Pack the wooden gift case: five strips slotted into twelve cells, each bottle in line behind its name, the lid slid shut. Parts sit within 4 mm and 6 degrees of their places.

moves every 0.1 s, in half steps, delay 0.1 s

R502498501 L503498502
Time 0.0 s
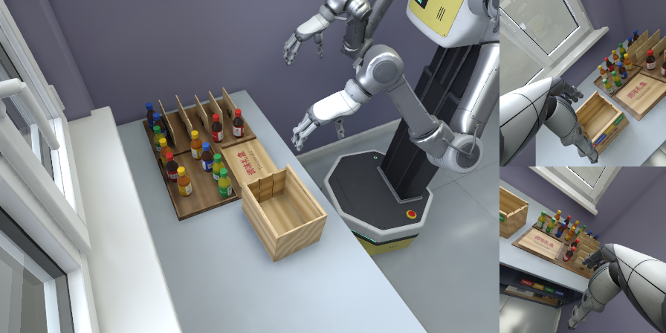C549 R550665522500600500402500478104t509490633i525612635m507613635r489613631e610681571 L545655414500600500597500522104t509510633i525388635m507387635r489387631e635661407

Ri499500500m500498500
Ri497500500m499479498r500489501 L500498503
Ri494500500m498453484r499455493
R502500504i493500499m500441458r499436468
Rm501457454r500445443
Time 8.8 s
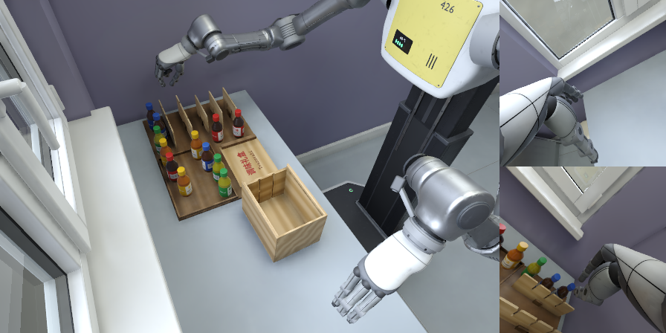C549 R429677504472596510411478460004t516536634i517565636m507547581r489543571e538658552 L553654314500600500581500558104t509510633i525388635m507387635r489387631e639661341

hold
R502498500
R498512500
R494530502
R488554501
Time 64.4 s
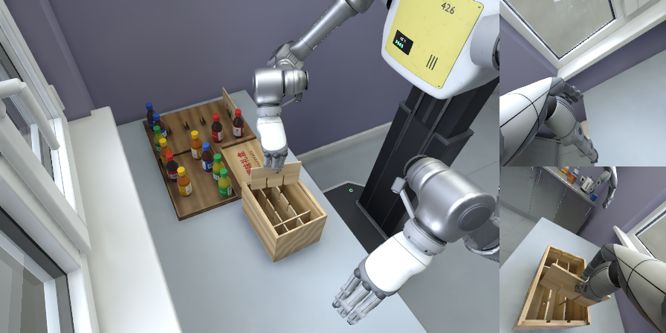C549 R519681408500600493511493401000t517543634i518556635m507549568r488547560e533665515 L553655314500600500581500558104t509510633i525388635m507387635r489387631e639661341

R500530504500474500500t503529486
R500528502498466500500t503529486
R500528502498470500500t503529486
R500532502500478500500t503529486
R502542504500488500500t503529486
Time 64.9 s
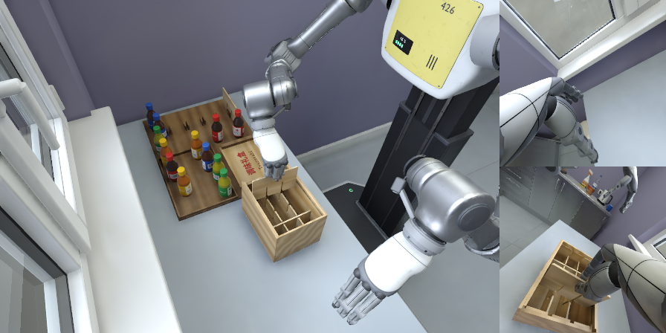C549 R519690408502600493533493406000t517543634i518556635m507549568r488547560e530662516 L553655314500600500581500558104t509510633i525388635m507387635r489387631e639661341

R502552502500496500500t503529486
R502562502504500502500t503529486e521518491
R502566500508500504500t503529486
R504564500510500505500t503529486
R502556500510500505500t503529486
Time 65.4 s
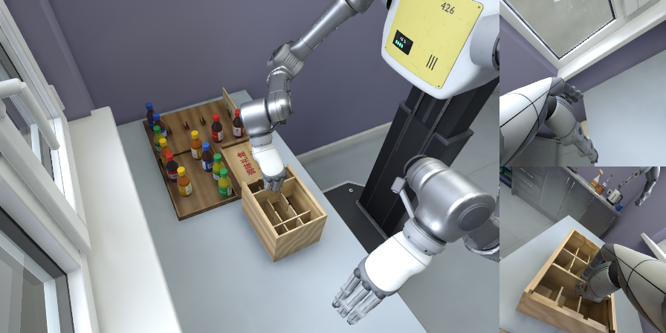C549 R519705408501600497538496408000t517543634i518556635m507549568r488547560e533665514 L553655314500600500581500558104t509510633i525388635m507387635r489387631e639661341

R502540502t503529486
R502524502t503529486
R502512504t503529486
Rt503529486
Rt503529486
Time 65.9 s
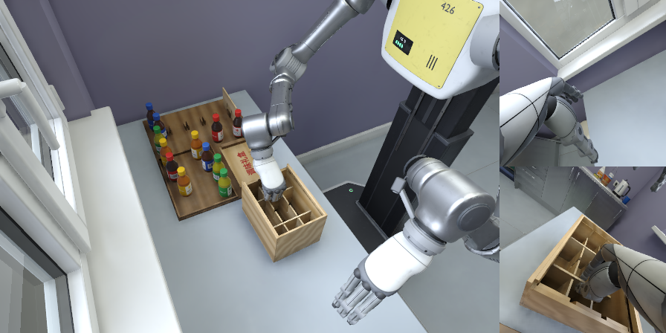C549 R519715408499600501539501408000t517543634i518556635m507549568r488547560e535666512 L553655314500600500581500558104t509510633i525388635m507387635r489387631e639661341

Rt503529486
Rt503529486
Rt503529486
Rt503529486
R500498504502500500500t503529486
Rt503529486
Rt503529486
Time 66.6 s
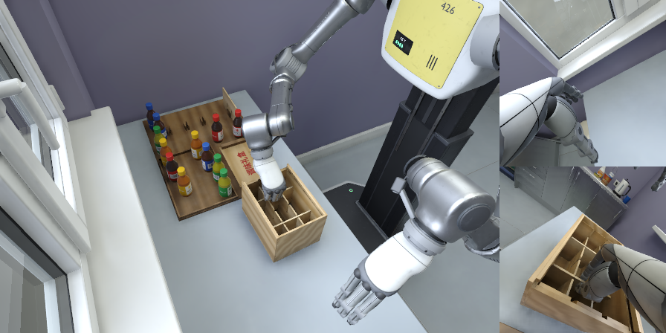C549 R519715408499600502538502408000t517543634i518556635m507549568r488547560e535666512 L553655314500600500581500558104t509510633i525388635m507387635r489387631e639661341

Rt503529486
Rt503529486
Rt501515494i502484493
Rt500499500i500499500
Ri501501500
hold
Rt500500499i500501500
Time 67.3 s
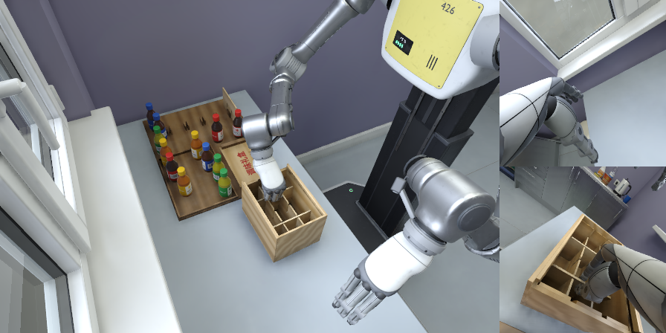C549 R519715408499600502538502408000t517540634i518558636m507549568r488547560e535666512 L553655314500600500581500558104t509510633i525388635m507387635r489387631e639661341

hold
Rt499496500i499505500m500500501
Rt499494500i499507499m500501504r500498505
Rt499495501m500499505r500499505
Rt500498501i499503500m500498508r500499506
R502488502t500501501m500499505r501499506
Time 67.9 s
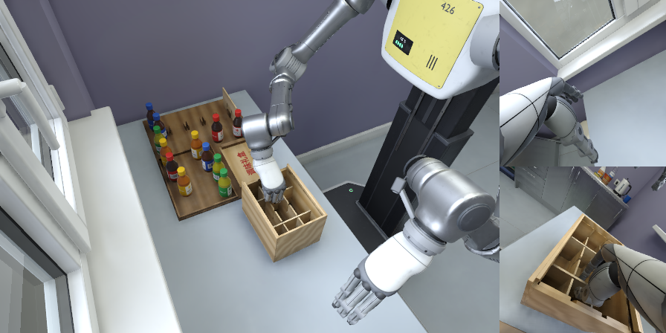C549 R519715408499600502538502408006t516535634i517565635m507549572r488546565e535666512 L553655314500600500581500558104t509510633i525388635m507387635r489387631e639661341

R502470502m500501504
R500446506498506502500t500501500m500500502r501498504
R497426510498516502500m499500502r500499502
R494424528498526500500
R487436549498534500500m500500502
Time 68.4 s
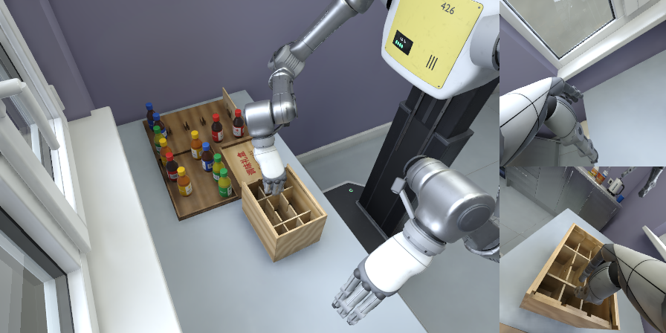C549 R518703410498600501531501405004t516536634i517565635m507548578r489543571e533665514 L553655314500600500581500558104t509510633i525388635m507387635r489387631e639661341

R480458571496536500500e528514562
R475484591498536500500
R470498602498536500500m500499501
R468502606498536502500
R470504608498536502500
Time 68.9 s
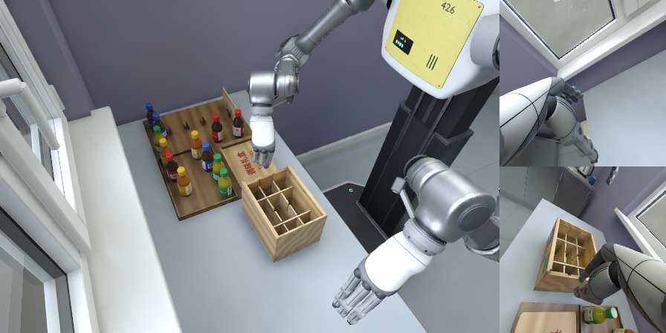C549 R512695431498600498499498400004t516536634i517565635m507547580r489543571e541668532 L553655314500600500582500558104t509510633i525388635m507387635r489387631e639661341

R470504608498536502500
R470504606498534502500e556502573
R470504606498534502500e558500566
R470504604498536500500
R470502606500536502500
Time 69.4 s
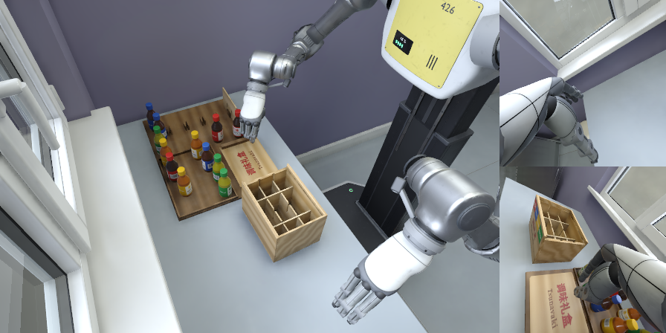C549 R503696459496600496467495406004t516536634i517565635m507547580r489543571e556668554 L553655314500600500582500558104t509510633i525388635m507387635r489387631e639661341

R470504606500536502500
R470504604498536502500
R470502604498534502500
R470502604498534502500e554492533
R470504604500536502500e553496525
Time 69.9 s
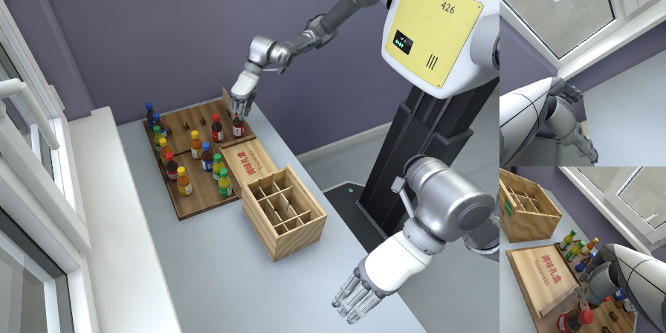C549 R494697486494600495438493422004t516536634i517565635m507547580r489543571e571665569 L553655314500600500581500558104t509510633i525388635m507387635r489387631e639661341

R472504605500536502500e549496521
R470504604498536502500e543496517
R470508604498536502500e539498510
R472516599498534502500
R475526591500534502500
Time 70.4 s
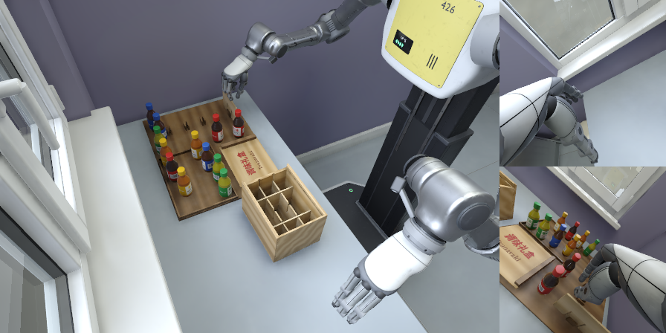C549 R486699514492600495416490446004t516536634i517565635m507547580r489543571e584663575 L553655314500600500581500558104t509510633i525388635m507387635r489387631e639661341

R480528571500528502500
R487524549500520502500
R492514528500512502500
R499506512
hold
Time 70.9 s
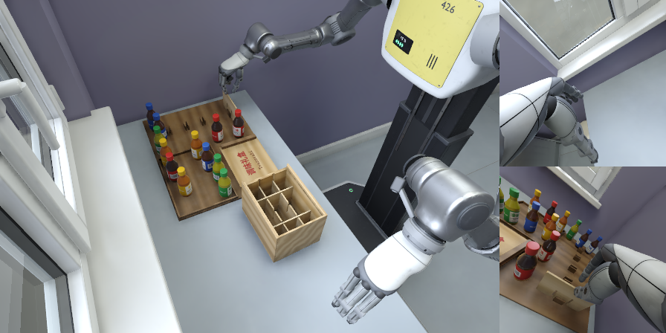C549 R481704528490599496408489463004t516536634i517565635m507547580r489543571e590665574 L553655314500600500581500558104t509510633i525388635m507387635r489387631e639661341

R502500498
hold
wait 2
R502498498
hold
hold
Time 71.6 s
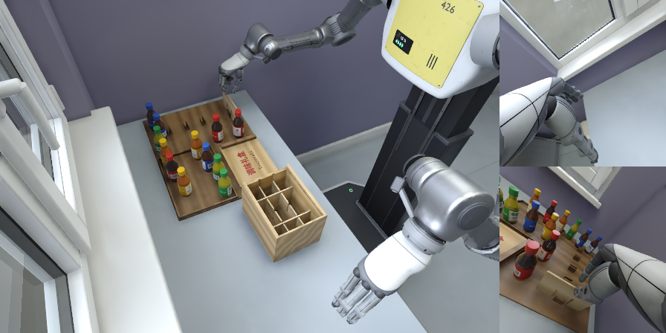C549 R481704528490599496408489463004t516536634i517565635m507547580r489543571e590665574 L553655314500600500581500558104t509510633i525388635m507387635r489387631e639661341

hold
R500512500
R500524498
R498532498
R498534500
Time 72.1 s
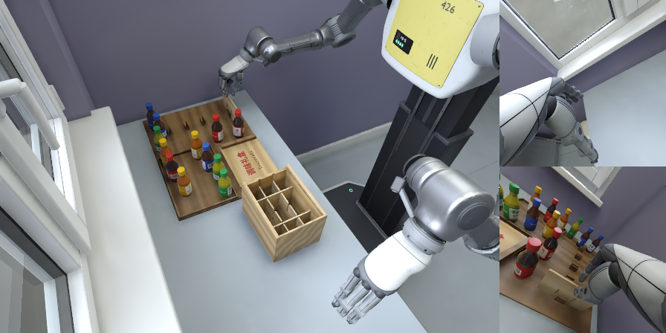C549 R481708528490599496408489463004t516536634i517565635m507547580r489543571e590666573 L553655314500600500581500558104t509510633i525388635m507387635r489387631e639661341

R498530500
R500524500
R502512500
hold
hold
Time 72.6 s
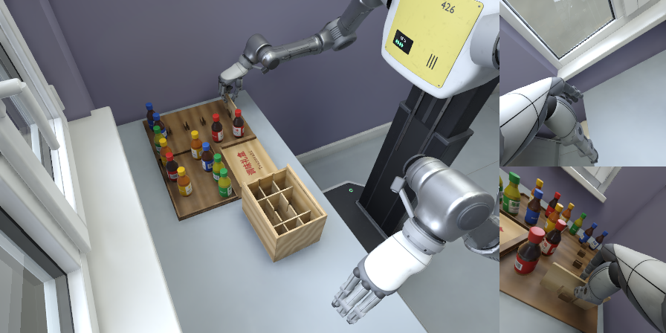C549 R481714528490599496408489463004t516536634i517565635m507547580r489543571e591668570 L553655314500600500581500558104t509510633i525388635m507387635r489387631e639661341

hold
Rt501504500i501497500
Rt501505500i501495500
Rt501505500
Rt501505500i500495500
Rt501504500i500495500
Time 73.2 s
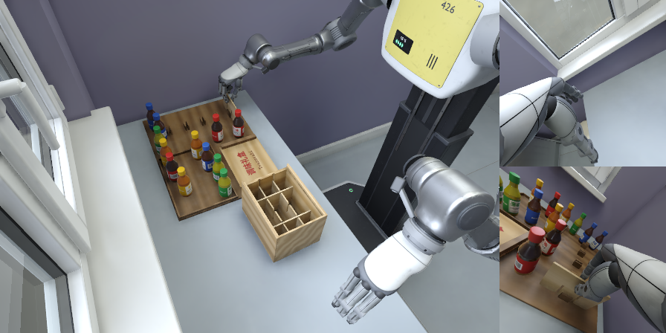C549 R481714528490599496408489463000t517541634i518561636m507547580r489543571e591668570 L553655314500600500581500558104t509510633i525388635m507387635r489387631e639661341

Ri500496500
Rt501511496i502489495m500500499r500500499
Rt502523490i504478489m500500497r500500497
Rt504532484i507470483m500500496
Rt503530485r500500497
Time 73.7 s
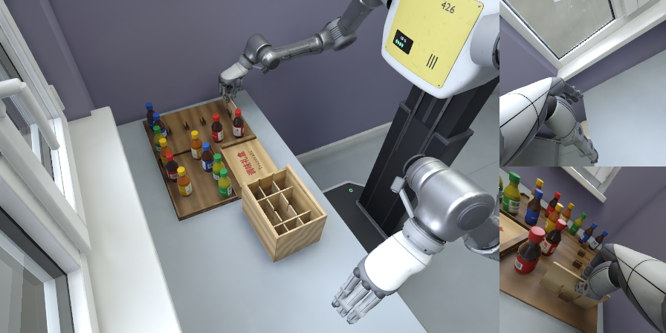C549 R481714528490599496408489463000t518544634i519558635m507547578r489544569e591668570 L553655314500600500581500558104t509510633i525388635m507387635r489387631e639661341

R502488500t503529485i505469483m500500497r500500497
R502472500t503529486m500500497r500500497
R500450500t503529486m500500497r500500497
R500432500500498500500t503529486m500500497r500501497
R502414498500490498500t503529486i506470484m500500497r500501497
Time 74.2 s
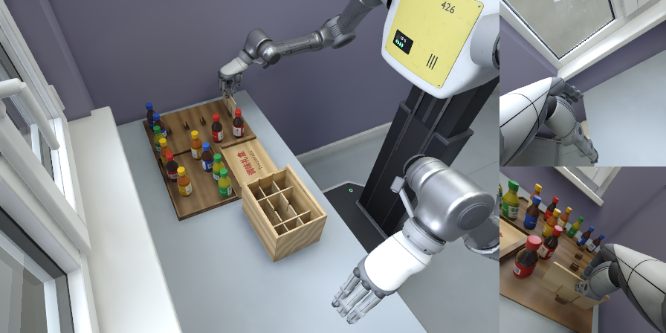C549 R481707527490599496408489463000t518545634i518558635m507547573r489544565e590667572 L553655314500600500581500558104t509510633i525388635m507387635r489387631e639661341

R502400498500480498500t503529486m500500497r500501497
R507400482500472500500t503529486m500500497r500501498e459444554
R517412457500468500500t503529486m500501497r500501498
R524434429500468500500t503529486r500501499
R531462412498470498500t503529486m500501498r500501499
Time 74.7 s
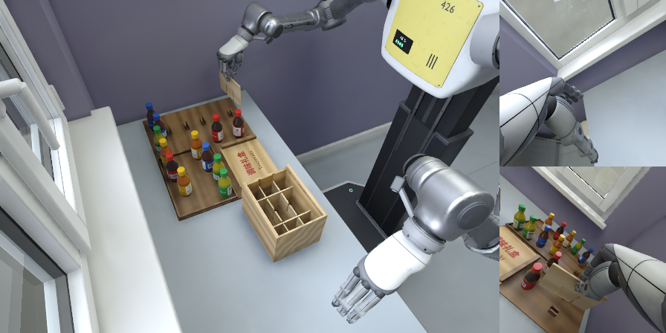C549 R483684521490599495418489444000t518545634i518558635m507548569r489545561e581655584 L553654315500600500581500558104t509510633i525388635m507387635r489387631e639661341

R534482400498472498500t503529486m500501499
R536490396498472500500t503529486
R536492396498472500500t503529486
R536492398498474500500t503529486e452522459
R536492398498474500500t503529486e451524453
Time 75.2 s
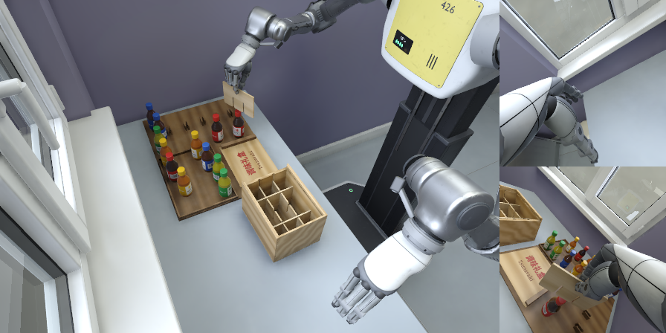C549 R491680495493599493435490425000t518545634i518558635m507549568r489546560e570655580 L553655314500600500581500558104t509510633i525388635m507387635r489387631e639661341

R536490396498472498500t503529486e447522449
R536490396500472498500t503529486
R536492398500474500500t503529486
R536492398498474500500t502529486
R536490398498474500500t502529486
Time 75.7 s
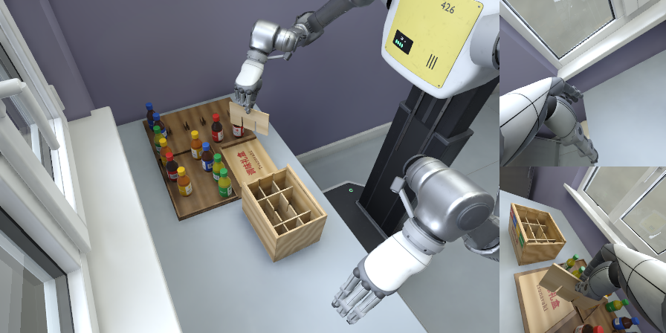C549 R501678467495600492455490411000t518545634i518558635m507549568r489546560e557661566 L553655314500600500581500558104t509510633i525388635m507387635r489387631e639661341

R536490400498474500500t502529486
R536490400498474500500t502529486
R534492400498474500500t502529486e453512415
R534492400498474500500t502529486e457510411
R536490398498474498500t502529486e457504409
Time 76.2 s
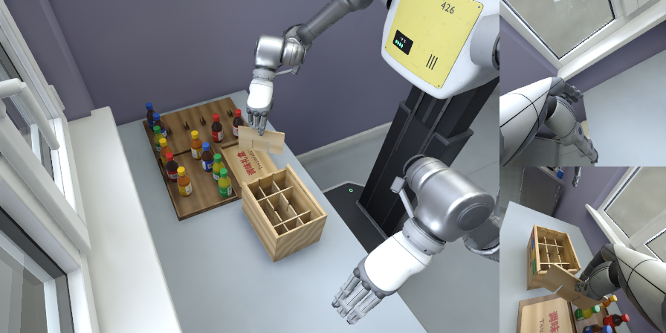C549 R510676440497599490477490403000t518545634i518558635m507549568r489546560e543665547 L553655314500600500581500558104t509510633i525388635m507387635r489387631e639661341

R536490400498474500500t502529486e459496409
R536492400498474500500t502529486e463494410
R536492400498472500500t502529486e467490408
R534496404498474500500t502529486
R531502410498476500500t502529486
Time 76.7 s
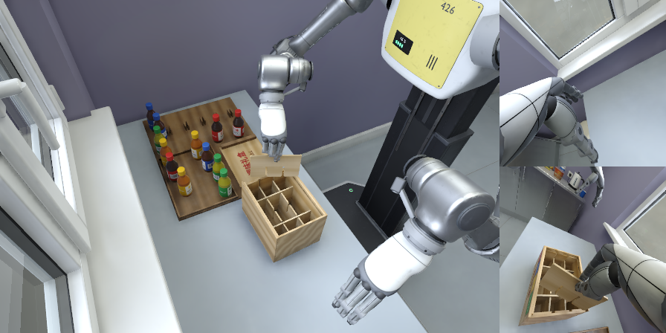C549 R519675412500600490502490400000t518545634i518558635m507549568r489546560e533664522 L553655314500600500581500558104t509510633i525388635m507387635r489387631e639661341

R526506427498482500500t502529486
R519506451498488500500t502529486
R512504475498492500500t502529486
R504500492t502529486
Rt502529486
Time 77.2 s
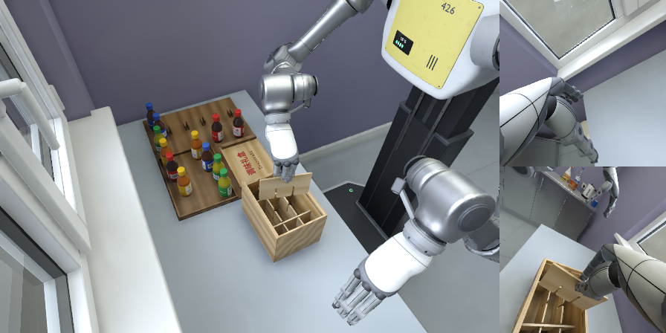C549 R524676397501600490515490402000t518545634i518558635m507549568r489546560e529661507 L553655314500600500581500558104t509510633i525388635m507387635r489387631e639661341

Rt502529486i506469483
Rt502529486
Rt502529486
Rt502529486
R500498504t502529486
Rt502529486
